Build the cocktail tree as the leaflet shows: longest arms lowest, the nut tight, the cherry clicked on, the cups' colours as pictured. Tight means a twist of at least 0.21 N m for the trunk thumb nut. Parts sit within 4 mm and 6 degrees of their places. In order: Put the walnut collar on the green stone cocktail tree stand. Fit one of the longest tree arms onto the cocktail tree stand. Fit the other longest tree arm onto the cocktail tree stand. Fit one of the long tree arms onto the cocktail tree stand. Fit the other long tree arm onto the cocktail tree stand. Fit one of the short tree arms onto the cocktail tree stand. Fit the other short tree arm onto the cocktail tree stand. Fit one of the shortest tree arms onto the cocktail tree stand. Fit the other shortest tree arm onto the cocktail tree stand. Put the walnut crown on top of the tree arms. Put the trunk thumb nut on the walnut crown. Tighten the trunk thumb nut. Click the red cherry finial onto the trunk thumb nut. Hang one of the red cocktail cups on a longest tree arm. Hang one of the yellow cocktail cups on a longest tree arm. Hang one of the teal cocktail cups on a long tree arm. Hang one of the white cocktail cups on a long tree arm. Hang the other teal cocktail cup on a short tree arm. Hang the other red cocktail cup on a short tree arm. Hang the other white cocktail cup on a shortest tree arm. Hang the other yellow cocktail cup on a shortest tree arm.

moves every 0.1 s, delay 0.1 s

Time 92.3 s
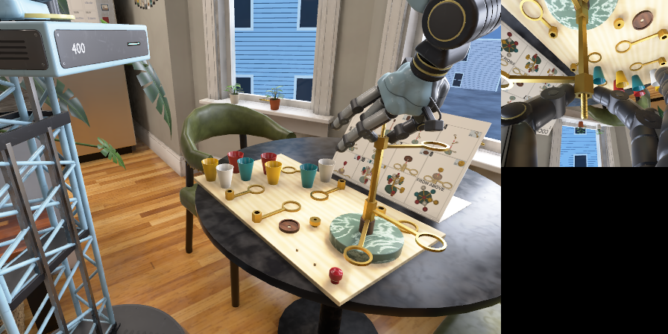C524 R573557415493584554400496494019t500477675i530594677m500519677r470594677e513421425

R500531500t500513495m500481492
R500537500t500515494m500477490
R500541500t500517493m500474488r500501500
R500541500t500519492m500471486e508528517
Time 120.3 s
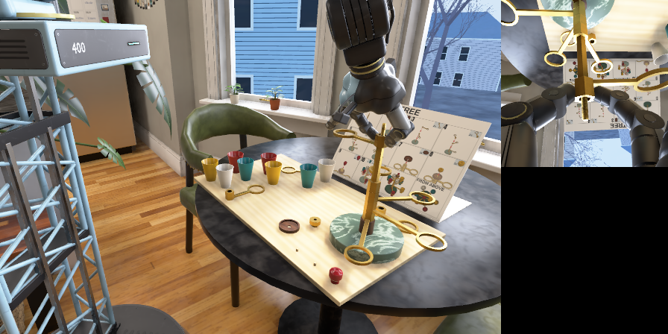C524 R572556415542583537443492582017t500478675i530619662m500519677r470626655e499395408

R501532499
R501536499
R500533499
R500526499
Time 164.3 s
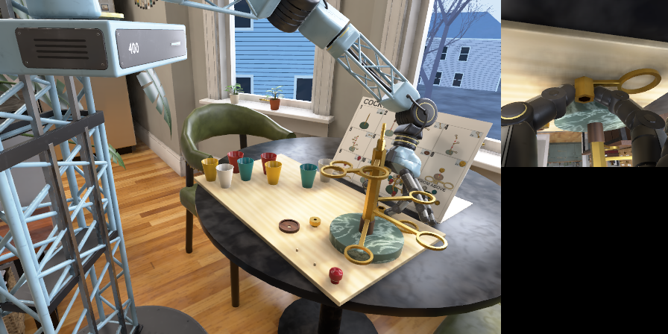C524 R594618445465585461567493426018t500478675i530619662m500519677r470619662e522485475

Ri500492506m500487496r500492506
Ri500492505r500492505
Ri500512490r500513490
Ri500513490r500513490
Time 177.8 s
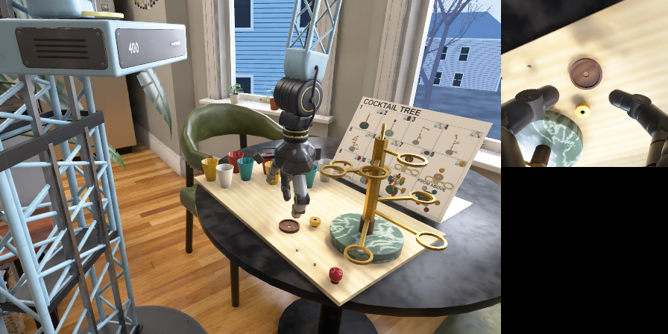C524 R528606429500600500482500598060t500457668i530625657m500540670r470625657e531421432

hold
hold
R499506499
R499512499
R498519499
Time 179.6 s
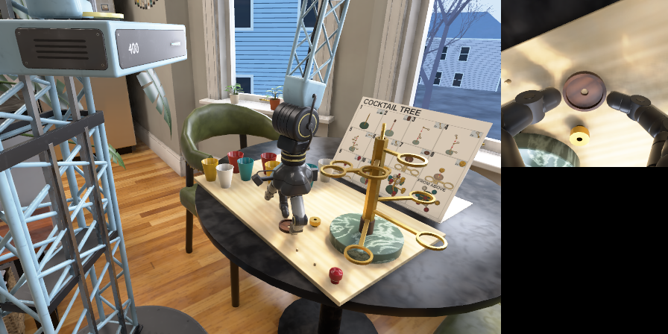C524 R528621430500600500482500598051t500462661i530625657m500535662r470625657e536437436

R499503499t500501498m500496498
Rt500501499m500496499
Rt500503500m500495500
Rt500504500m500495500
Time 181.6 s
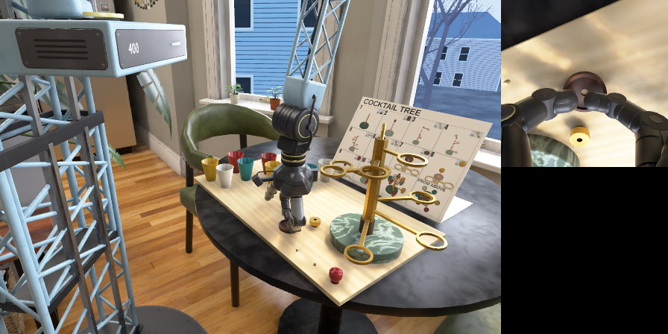C524 R528621430500600500482500598004t500481658i530625657m500508660r470625657e536436436

Rt500505499
R498500499t500505499
Rt500505500
Rt500505500
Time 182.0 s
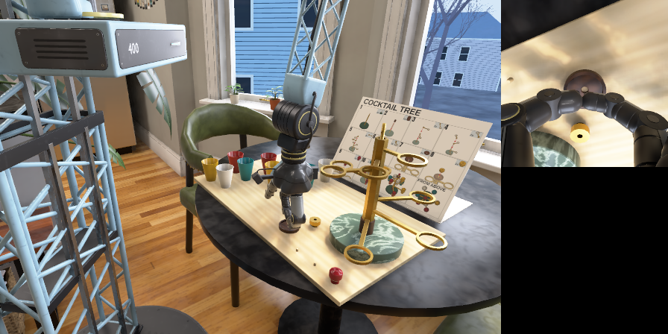C524 R528619430500600500482500598000t500486658i530625657m500507660r470625657e535435435

R499501498t500501499i500499501m500497499r500499501
Rt500498499m500499499
Rt500487503m500511503
Rt500480504i500500499m500526505r500500499
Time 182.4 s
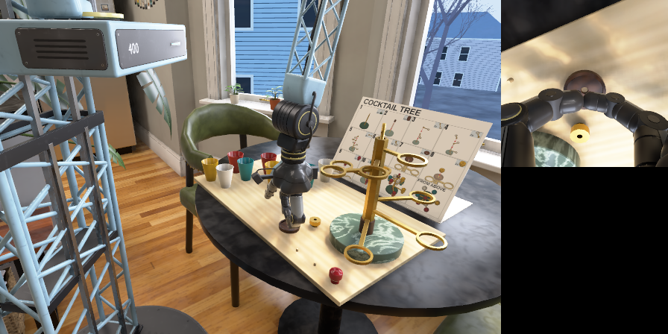C524 R527619430500600500482500598001t500485659i530624658m500509661r470624658e535435435

Rt500476505m500530505r500501499
Rt500480503i500501499
Rt500488501i500505496r500504496
Ri500505496r500503497
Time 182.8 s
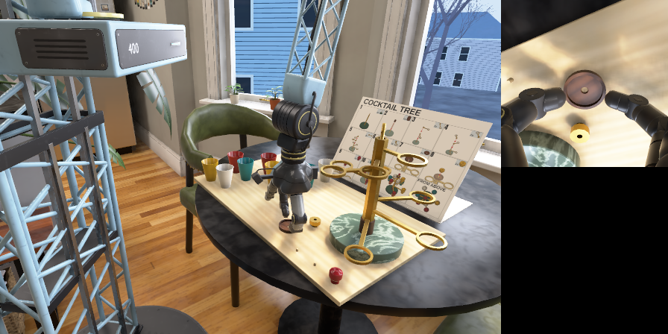C524 R527619430500600500482500598050t500463663i530621660m500537666r470622659e535435435

Ri500503497m500501500r500503497
hold
Rr500504496
Rt500499500i500503497
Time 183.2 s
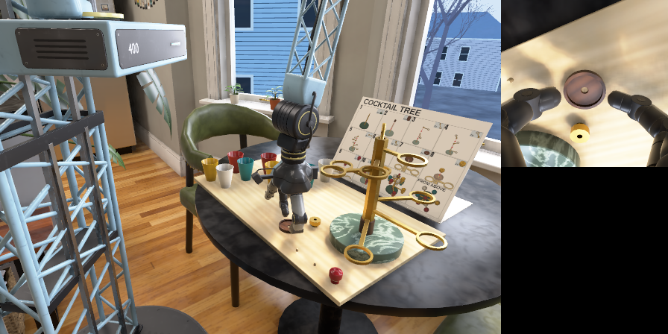C524 R527619430500600500482500598055t500460663i530622659m500538666r470622659e535435435

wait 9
R499503499
R499504499
R499505499
R499506499
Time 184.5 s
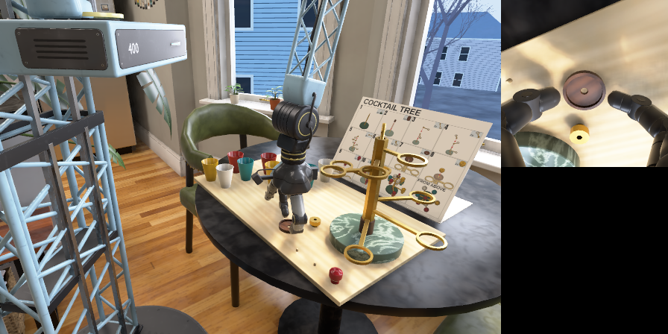C524 R527620430500600500482500598056t500459664i530622659m500538666r470622659e535436436

R499506499
R499505499
hold
hold
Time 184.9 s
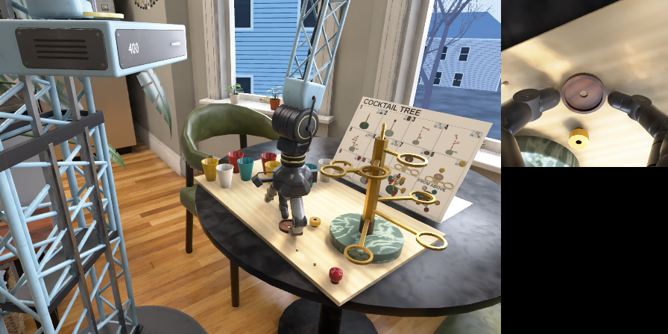C524 R527622430500600500482500598056t500459664i530622659m500538666r470622659e536438436

hold
R499502498t500504495i500502498m500496495r500503498
R499504498t500506494m500495494
Rt500505495m500495495
R499503499t500502499m500500501
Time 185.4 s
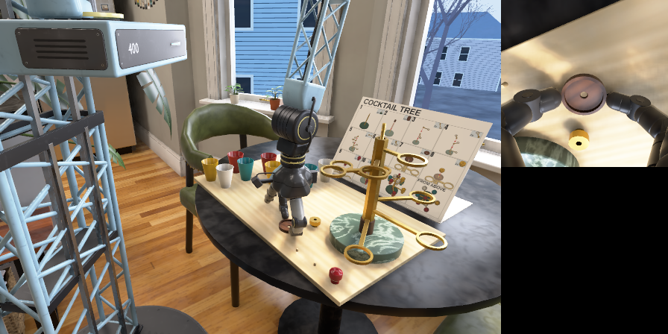C524 R527623430500600500482500598050t500462660i530622660m500535662r470623658e536438436

Rt500499504i500502498m500497501r500498502
Rt500500504i500498502m500496500r500493506
Ri500495504m500495499
Rt500503500i500493505m500495497r500492506
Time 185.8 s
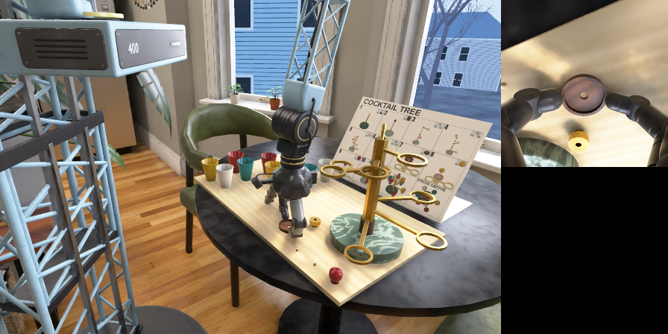C524 R527623430500600500482500598049t500462661i530620661m500534662r470622659e536439437

Rt500503499i500494505r500492506
Ri500493505r500492506
Ri500493505r500492505
Rt500503499i500495503r500492505
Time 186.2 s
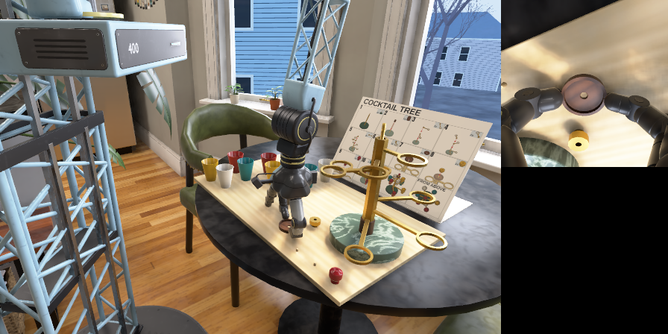C524 R527623430500600500482500598048t500462661i530614666m500533660r470613666e536438437

hold
Ri500496503m500497500r500492505
Ri500494504r500492505
R499501497
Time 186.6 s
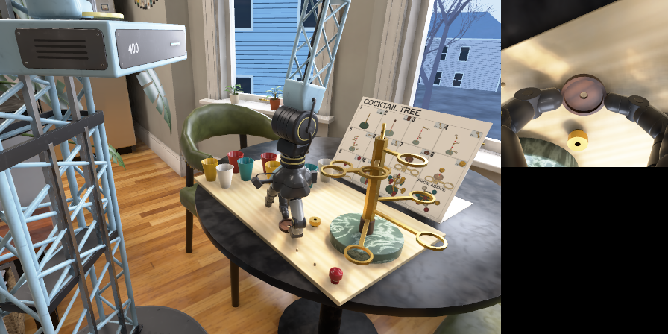C524 R527623430500600501482499598047t500462661i530611668m500533660r470610668e536438435

R499499497i500499501r500493504
R499495497t500504497i500498501m500496499
R499490498r500495503
R498482498t500503497i500501499m500496499r500496502
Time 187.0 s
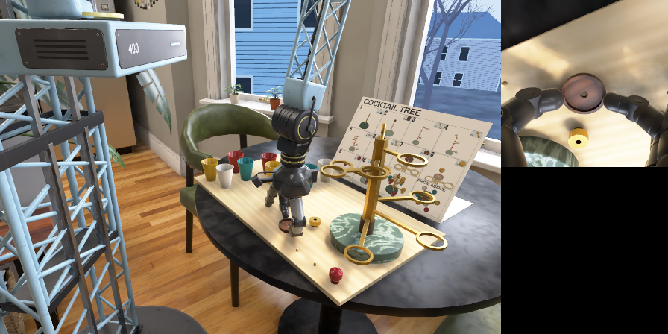C524 R527620430500600501482499598046t500464660i530607671m500533661r470603672e535435435

R496474498
R494465498t500503498
R491457497
R494451497500501500500
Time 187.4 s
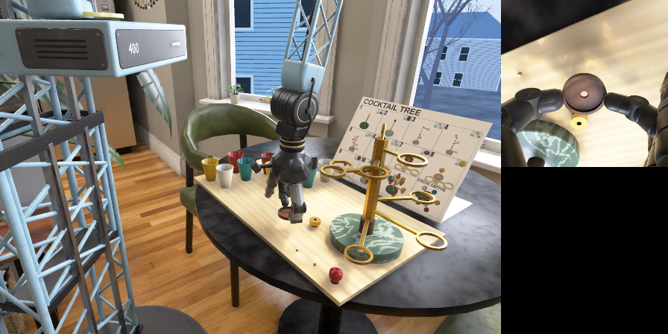C524 R526610430500600500482500598046t500464659i530605672m500533661r470600674e532425434

R499449496
R506448495
R512447495
R517448494500499501500
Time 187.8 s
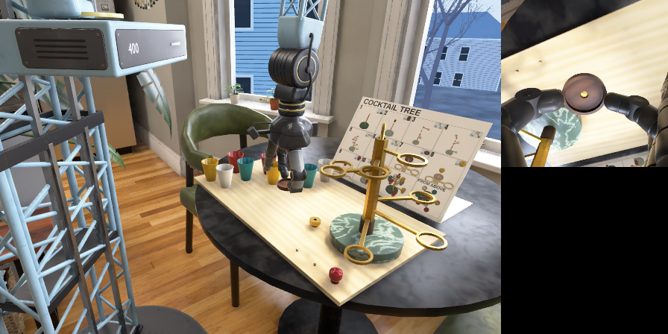C524 R526588429501600500483500598046t500464658i530606672m500533661r470600674e521402427

R520450493500498501500
R526452492500497501500e475471479
R531454492500498500500e479478481
R535458491e486486483
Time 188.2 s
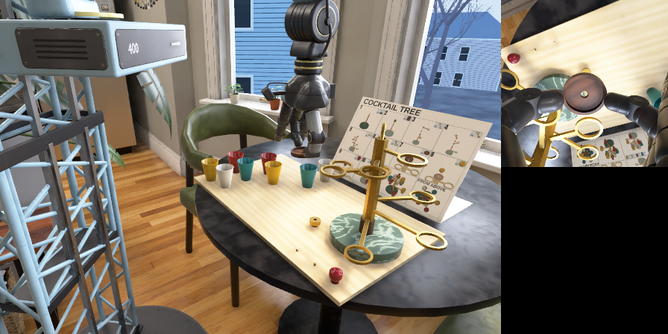C524 R534566427500600500480501598046t500464658i530606672m500533661r470600674e506383412

R539461488e493494487
R543465487e501501491
R546470487e508507495
R549477486e517514499
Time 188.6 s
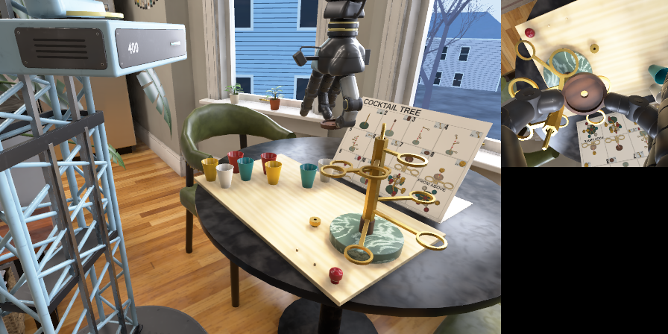C524 R551548424501600499479501598046t500464658i530606672m500533661r470600674e497374399

R550484486501501500500
R548494487500502500500
R544503489500502500500m500494498
R533507492
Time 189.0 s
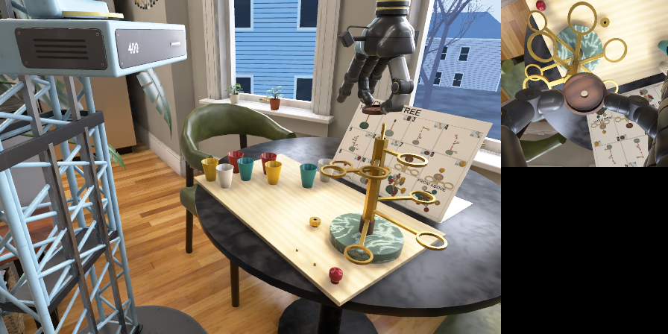C524 R572541420500600500481500598046t500464658i530606672m500533661r470600674e501377393

R521507494
R509504496
hold
hold
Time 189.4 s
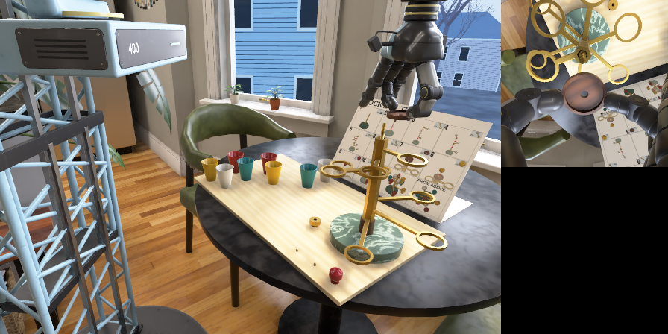C524 R583543419499600500481500598046t500464658i530606672m500533661r470600674e507383392

hold
R496501497500501500500
R492501497500501501500
R487501496500500503500
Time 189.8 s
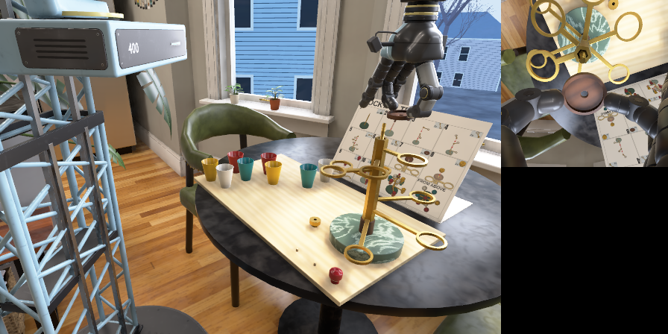C524 R582543418500600499482501598046t500464658i530606672m500533661r470600674e506382392

R483501494500500504500
R482502493500500504500
R484503494500500504500
R489505496
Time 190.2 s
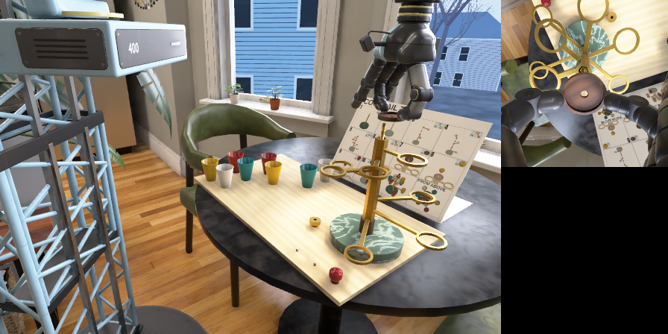C524 R576544417495600499482500598046t500464658i530606672m500533661r470600674e506382391

R494507497
R497509498500500501500
R498510499
R499513499
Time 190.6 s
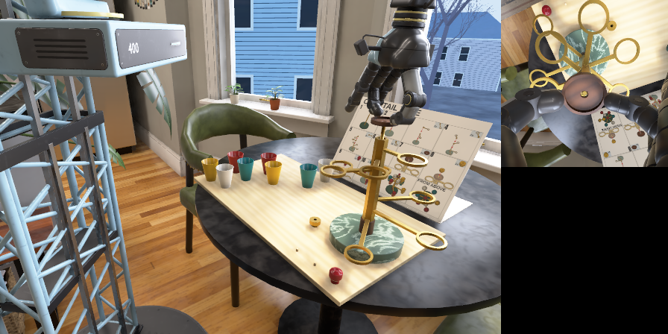C524 R573546416493600498482500598046t500464658i530606672m500533661r470600674e507383391

R499514498
R499514498
R499513498
R499509498
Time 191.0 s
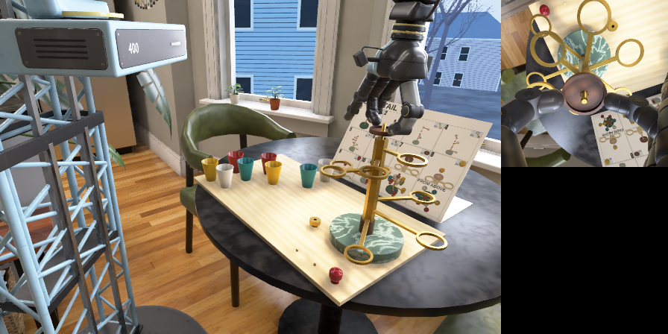C524 R573552416492600498482500598046t500464658i530606672m500533661r470600674e510386391

R499505498
R498502498
hold
hold
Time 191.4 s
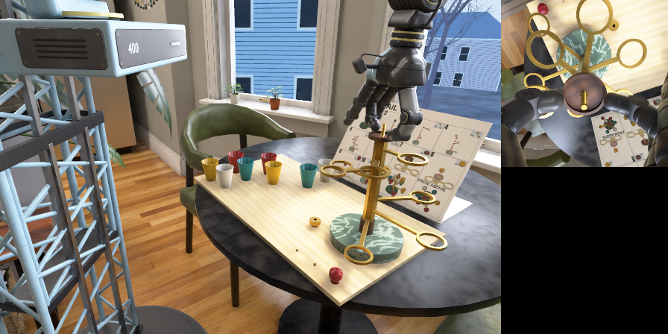C524 R573554416492600498482500598046t500464658i530606672m500533661r470600674e512388391

hold
Rt500501500i500503498m500497499
Rt500501500i500501500m500499500
Rt500500501m500501500
hold
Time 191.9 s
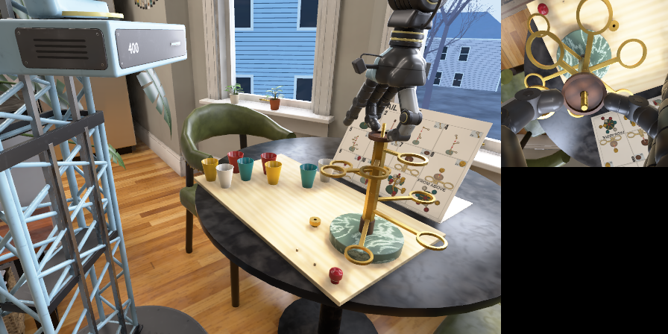C524 R573554416492600498482500598046t500464658i530606672m500533661r470600674e512388391

Rt500499501i500499500m500502500
Rt500498502i500499501m500503501r500502499
Rt500494508i500500501m500507507r500503498
Rt500494508i500511493m500506508r500514492
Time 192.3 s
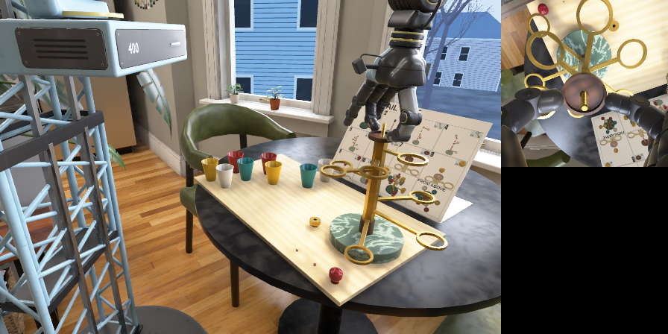C524 R573554416492600498482500598048t500463659i530605672m500535661r470600674e512388391

Ri500515489r500518489
Rt500498502i500514489r500518488
Rt500500499i500509492r500511491
Rt500499499i500505496r500506494
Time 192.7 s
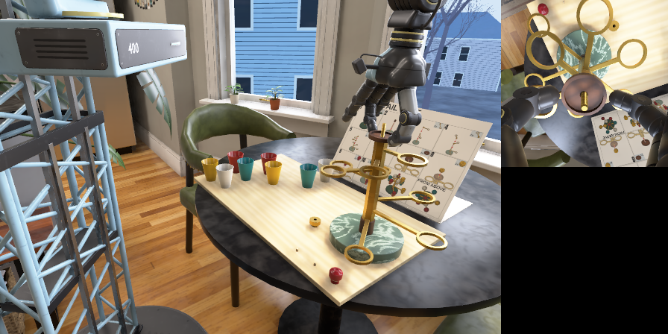C524 R573554416492600498482500598060t500457668i530617663m500541669r470617663e512388391

Rt500501499r500504496
Rt500501499i500505496
Ri500505496r500505496
Ri500504496r500505496
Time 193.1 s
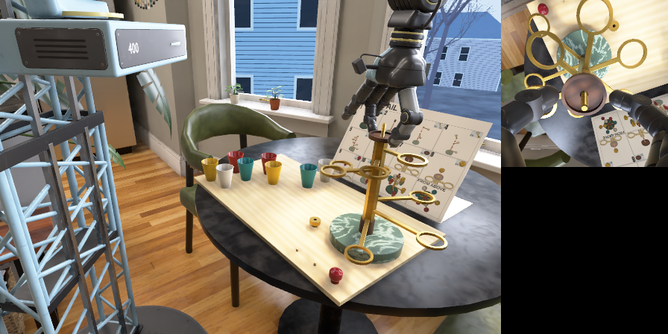C524 R573554416492600498482500598060t500457667i530621661m500541669r470619662e512388391

Rr500505496
R499498499t500503495m500496495
R499494499t500506491m500493491
R498486498t500509492m500495492
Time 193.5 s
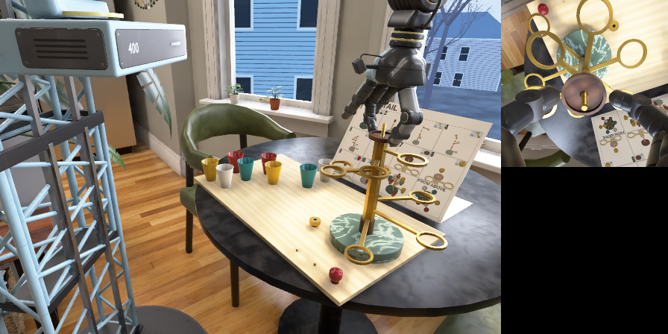C524 R573554416492600498482500598055t500460664i530621660m500538666r470623658e511387391

R496475499t500502496m500496496
R488473502501501498500m500496499
R476480506501502495500t500498500
R463496511501502493500t500501500
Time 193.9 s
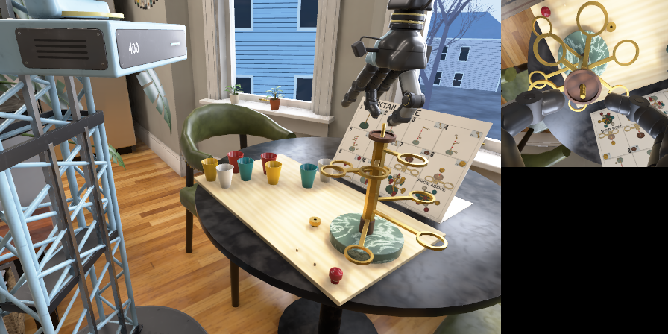C524 R570544417494600499483500599045t500464657i530621661m500532660r470623659e502379392

R454513516502502492500t500502501
R454525517502502492500t500503501
R461529516502502493500t500499502m500499500
R466529515502501494500t500502500i500503497r500502498
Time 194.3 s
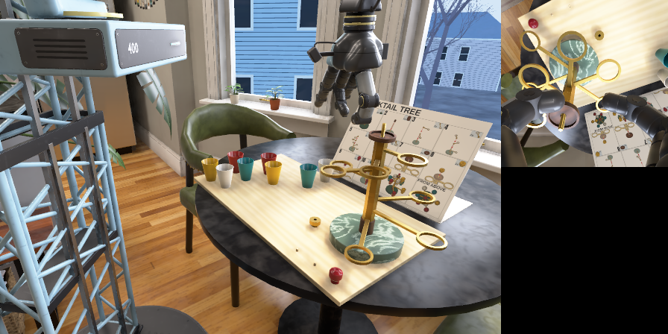C524 R554549422505600501486500599042t500465658i530621661m500531660r470623659e498375397

R470530514501500494500
R473532513501500494500
R476534513501500494500i500503497r500503497
R480540512501500494500e528539566
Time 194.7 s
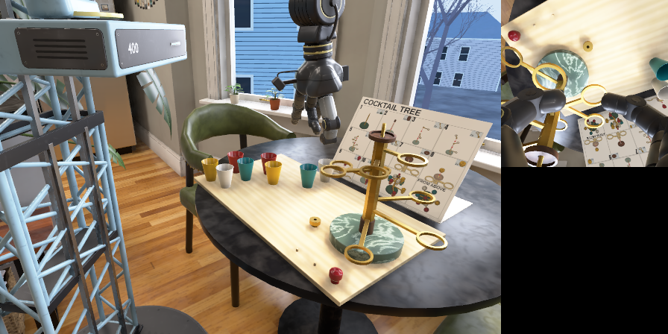C524 R541562429514599504487498599040t500467658i530619662m500530660r470623659e503379414

R483546511501501493500t500501500i500503497e531549565
R489549507501502492500i500506495e533556558
R496549503501503492500e533558544
R501549498501504492500i500508493e531559535
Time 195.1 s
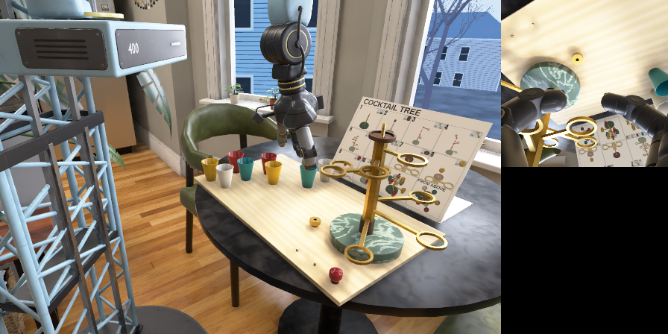C524 R535580434523597506489497599039t500467658i530618662m500530660r470623659e515397433

R506549493501505492500i500503497
R510547490501505492500
R509538490500503494500
R507526490500502495500
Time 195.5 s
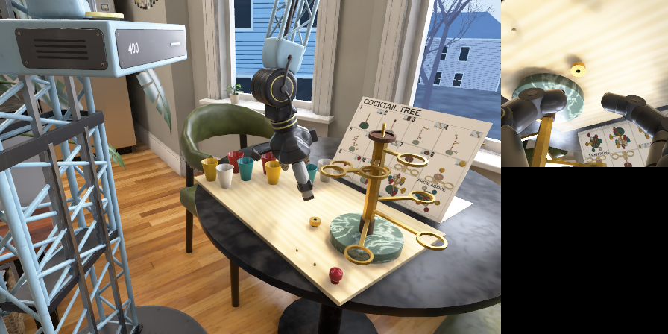C524 R538602433534594506496496600039t500467658i530624657m500530660r470623659e530426441

R503513494
hold
hold
hold
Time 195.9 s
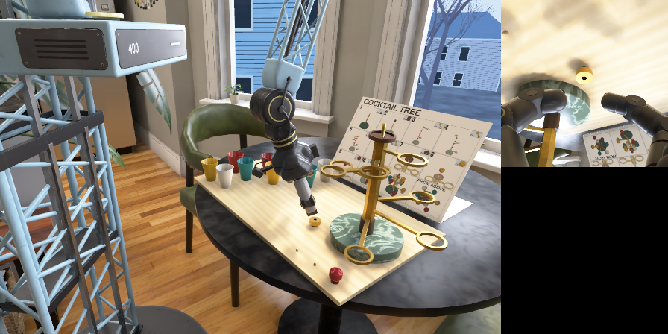C524 R539606432537593505497495600039t500467658i530624657m500530660r470623659e531430441

R503506498
R506511498
R509518499
R509523499
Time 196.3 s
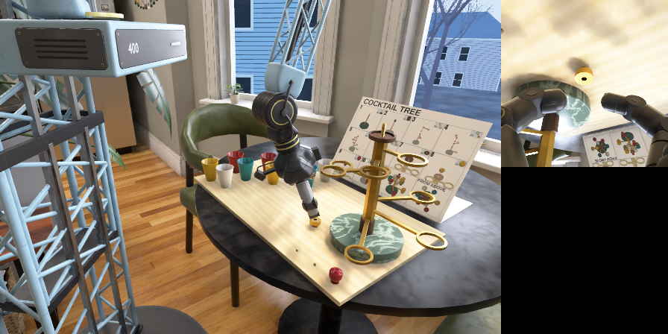C524 R542610432537593505497495600039t500468658i530624657m500530660r470623659e533434442

R506524498
R502521498
R500515498
R499510498
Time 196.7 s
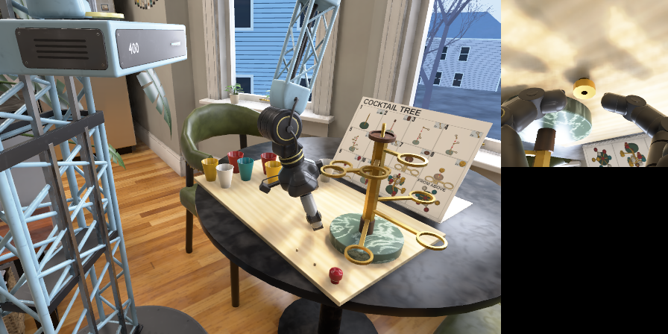C524 R544618432537593505497495600039t500468658i530624657m500530660r470623659e535441442

R499506498
hold
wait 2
Rt500504500m500497500r500502498
Rt500505500m500495500
